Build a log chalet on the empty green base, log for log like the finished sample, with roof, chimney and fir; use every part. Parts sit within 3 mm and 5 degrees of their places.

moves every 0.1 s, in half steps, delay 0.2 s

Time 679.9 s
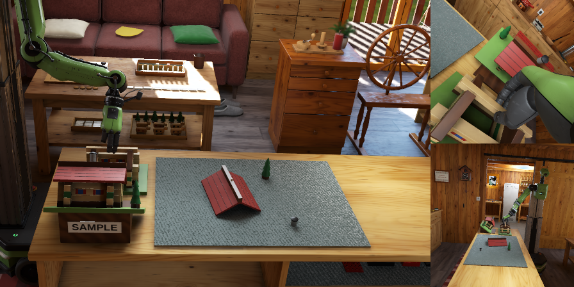C529 R431726638487599498510500401007t515535624i523558625m507557625r490543556e362662675

hold
hold
Rt501510497i499496498m500495497
Rt500503499i500499499m500498499
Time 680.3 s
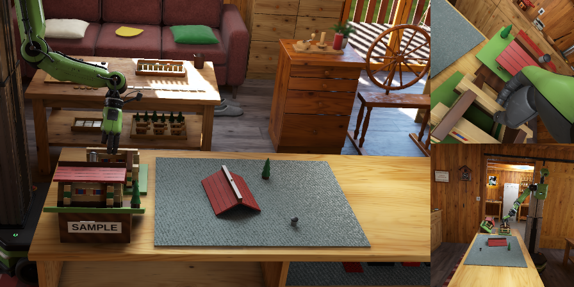C529 R431727638488599499510500401007t515535625i523558625m506557625r490543556e363662675

Rt500499500i500501500m500501500
Rt500498500i500502500m500502500
Rt500497500i500503500m500503500
Rt500497500i500503500m500503500
Ri500501500
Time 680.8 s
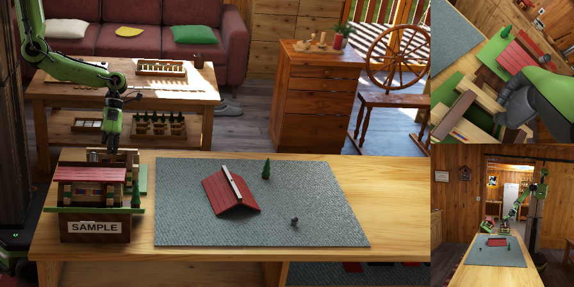C529 R431727638487599499510500401011t515533625i523560625m506559625r490543556e363662676

Ri500501500r500498504
R500498500t500497499i500503500m500504500r500497506
R500484500r500497507
R500470500496500501500t500497500i500504501m500504501r500499506
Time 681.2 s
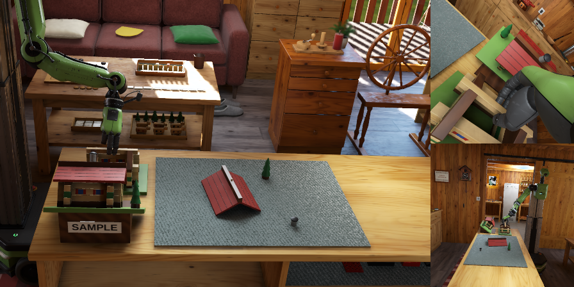C529 R431727638487599499510500401016t515531625i523562625m506562625r490542558e363662676

R499462496494506500500t500497500i500503500m500503500
R499462487496514498500i500503500
R501472477495526494500r500500501
R500482470495536491500
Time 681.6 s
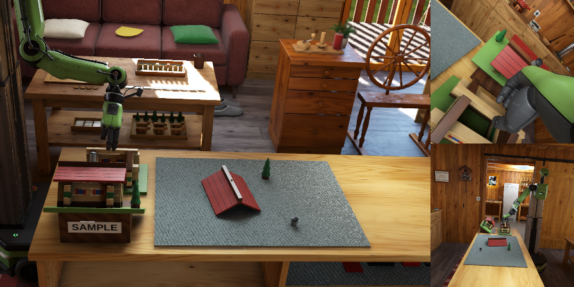C529 R431721637488599496507497400024t515527624i523566625m506566625r490540565e362661674

R497490473496532493500
R497494481497522494500
R498496491497512497500
R497498497
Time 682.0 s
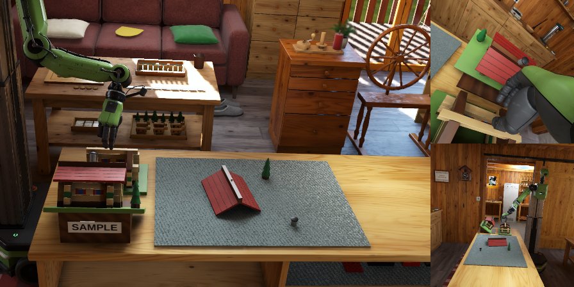C529 R431718632491600496487495401026t515526624i523568625m506567625r490540566e366659673

R499498499500500500500
R500500500
hold
B504500500
B512500500
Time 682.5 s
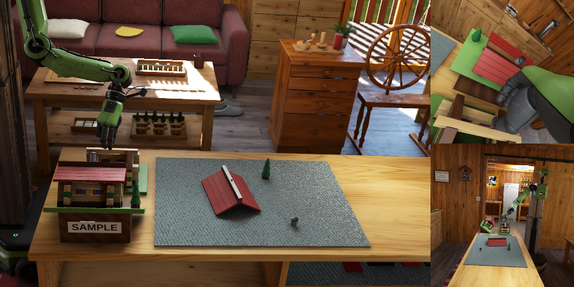C529 R431718631493600496482494402026t515526624i523568625m506567625r490540566e367659673

B523500500
B532500500
B541500499
B548500499
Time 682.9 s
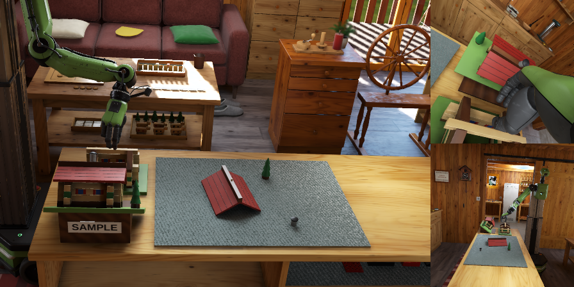C529 R437717631493600496482494402026t515526624i523568625m506567625r490540566e371659673

B555500499
B561500499
B566500499
B569500499
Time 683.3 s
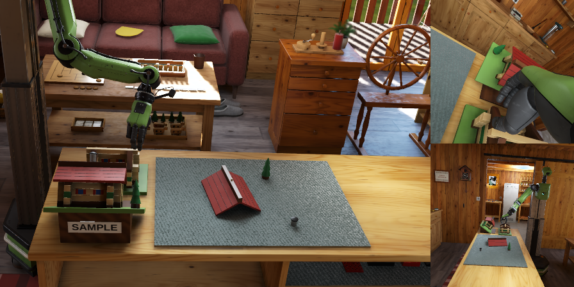C529 R458718633493600496482494402026t515526624i523568625m506567625r490540566e390659675

B571500499
B572500499
B572500499
B570500499
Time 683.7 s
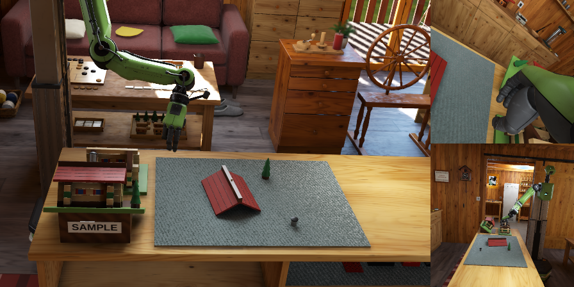C529 R487718636493600496482494402026t515526624i523568625m506567625r490540566e419659678

B567500499
B563500499
B557500499
B550500499
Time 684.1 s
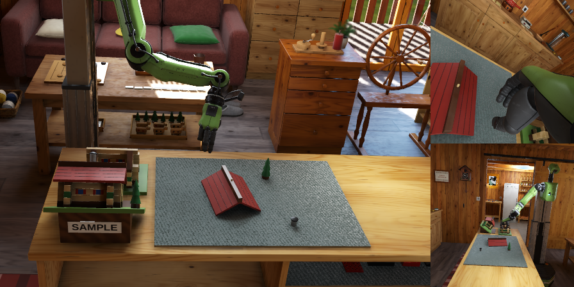C529 R516718638492600496482494402026t515526624i523568625m506567625r490540566e448659680

B543500500
B534500500
B525500500
B516500500
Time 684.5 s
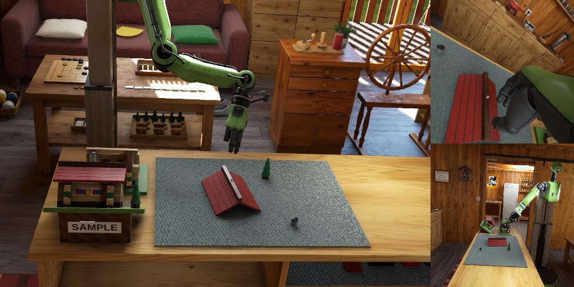C529 R536718640492600496482494402026t515526624i523568625m506567625r490540566e469659682

hold
hold
hold
R498494491499510496500 B500500500
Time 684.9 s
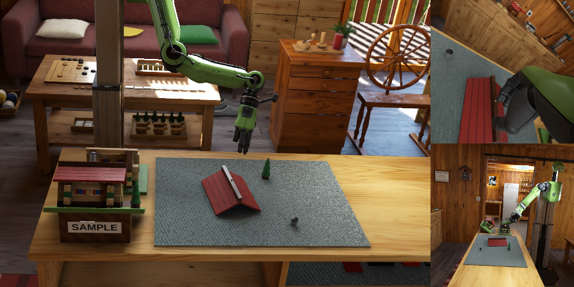C529 R541718640492600496482494402026t515526624i523568625m506567625r490540566e477659683

R501492483497522494500
R500486473493538490500
R495480464492552485500
R486474458488562484500
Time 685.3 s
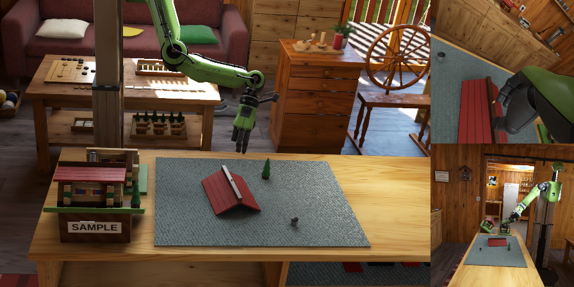C529 R541717638495600495471494405026t515526624i523568625m506567625r490540566e478658683

R484472458487566482500
R482470462485566484500
R478470466484566485500
R474472472484564488500
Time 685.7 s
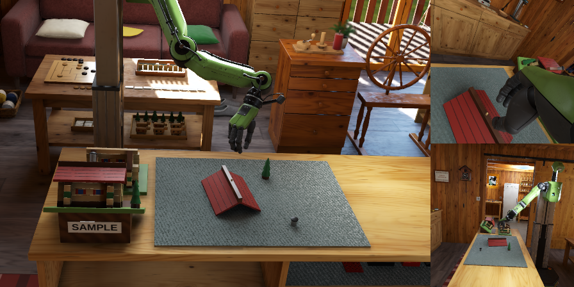C529 R539712629503599487431493428026t515526624i523568625m506567625r490540566e486654682

R474476478485558489500
R479484486488544492500
R485492492490528495500
R492496497496514498500
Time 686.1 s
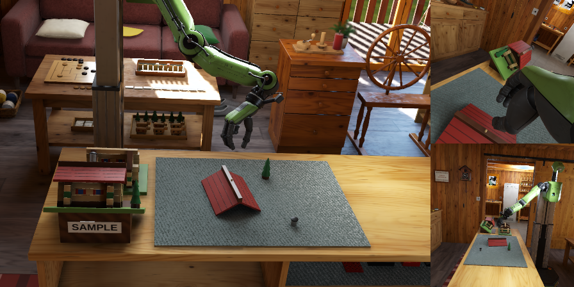C529 R534706623504597475407494465026t515526624i523568625m506567625r490540566e493648681

hold
R499500501
hold
hold
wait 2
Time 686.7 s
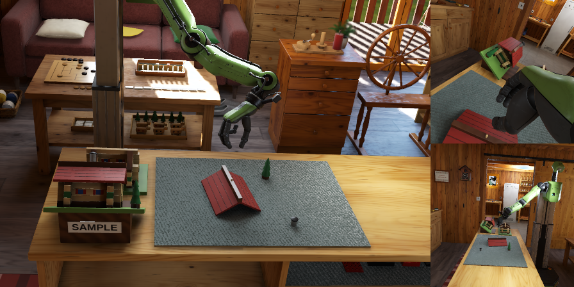C529 R532706622503596472404495474026t515526624i523568625m506567625r490540566e495646681

R501500501
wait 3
R500504500
R500514500e500516500
R500530500e500532500
R500544500e500544500
R500554500e501546501
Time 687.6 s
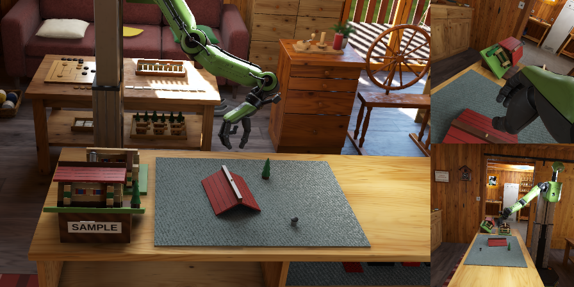C529 R533707622503596472404495474026t515526624i523568625m506567625r490540566e495647681

R500556500e501548501
R503552500e501546501
R503546500e500546500
R500544500e500546500
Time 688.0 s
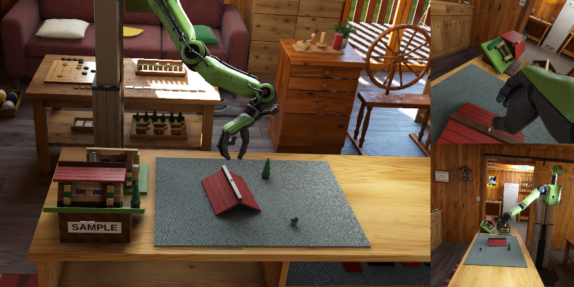C529 R532718622503596472404495474026t515526624i523568625m506567625r490540566e495657681

R500544500e500546500
R500540500e499544499
R500528500e499536499
Re499518499
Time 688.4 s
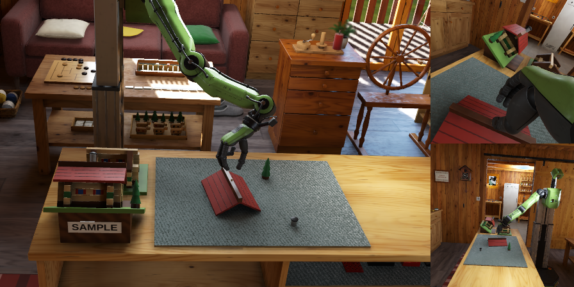C529 R532727622503596472404495474026t515526624i523568625m506567625r490540566e495667681

R500500500
hold
hold
hold
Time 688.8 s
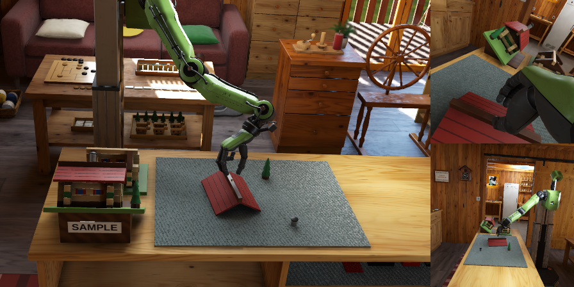C529 R533731622503596472404495474026t515526624i523568625m506567625r490540566e495671681

R501518501500500497500
R501534501502500496500
R501542501503500494500
R500540500503500494500
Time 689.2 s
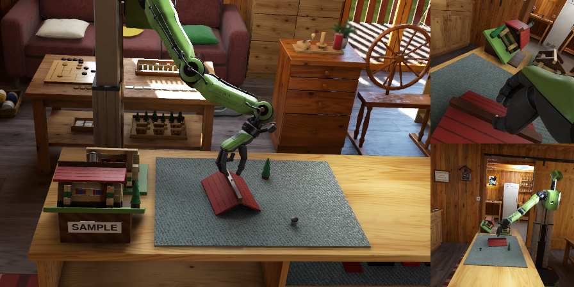C529 R533733622504596472404496474026t515526624i523568625m506567625r490540566e495672681

R500532500502500496500
R500522500500500497500t500504500i500497500m500496500
R500512500i500496500
Rt500504500m500496500
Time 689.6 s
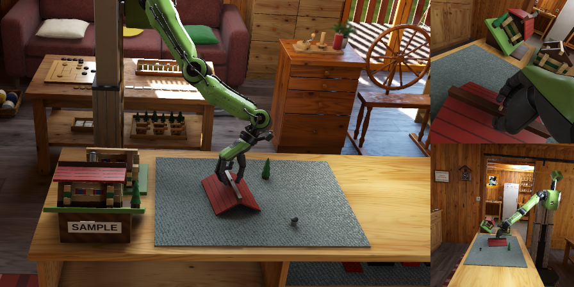C529 R533741623507596474404500474026t515526624i523568625m506567625r490540566e497672683

R500500500500500500500t500504500i500496500m500496500
Ri500496500m500501500
Rt500503500m500501500
Rt500504500i500496500
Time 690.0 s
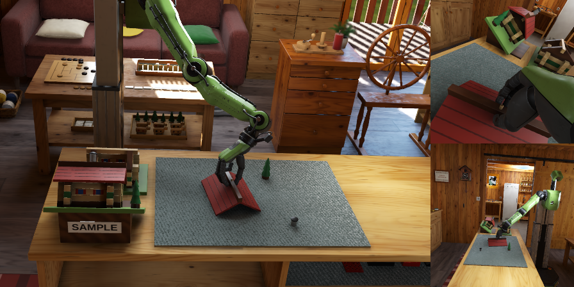C529 R533742623507596474404500474016t515531624i523563625m506563625r490540566e498672683

Ri500496500
Rt500499500i500498500
Rt501506498i500498499m500497499
Rt501514495i499494497m500493497r500500497
Rt502520493i498492497m499491497
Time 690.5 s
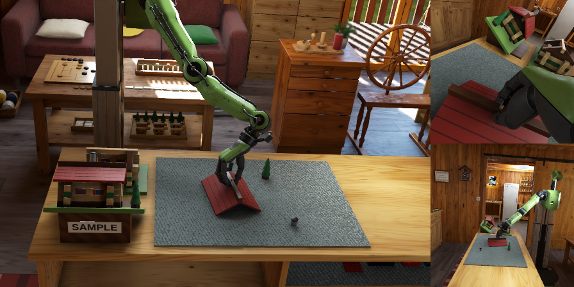C529 R533742623507596474404500474014t515533625i524559626m506564625r490540566e498672683

R501498501r500500497
R500486500499500501500i499492497r500500497
R500472500498500504500i499491497
R503454500497500506500r500500497
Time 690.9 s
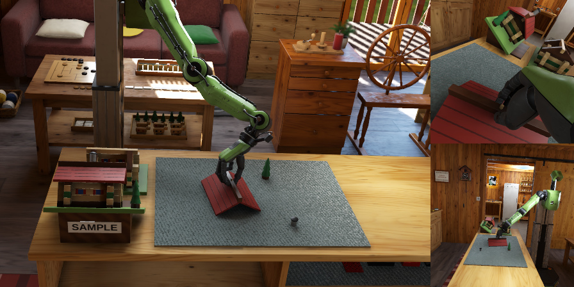C529 R533741623507596474404500474010t515535624i523559625m506561624r490540562e498672683

R500446497494500505500t502516494i498490496r500500497
R487456477486494502500
R474470456475484499500m500494497r500501498
R467474443466472496500
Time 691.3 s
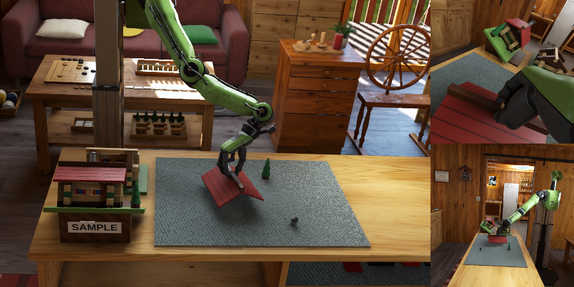C529 R533733622504596471404496474009t515536623i524560625m506561624r490540559e495672681

R467470446462460494500
R476468468463454495500t503516494r500501499
R486472494472450496500
R495482521480448499500
